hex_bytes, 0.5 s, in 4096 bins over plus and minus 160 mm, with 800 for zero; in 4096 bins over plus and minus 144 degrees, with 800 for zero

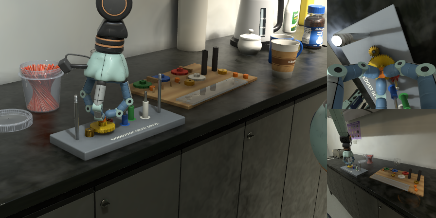R -121 397 1018, -10 99 -5, 13 7 99, 10, tips 0 -12 131, 13 5 131, -12 6 130. Base. Camera 447, 1 34 94, 100 -3 0

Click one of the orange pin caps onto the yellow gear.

8067FA79E800800800F198007258A19288919056E38A18F8800800800
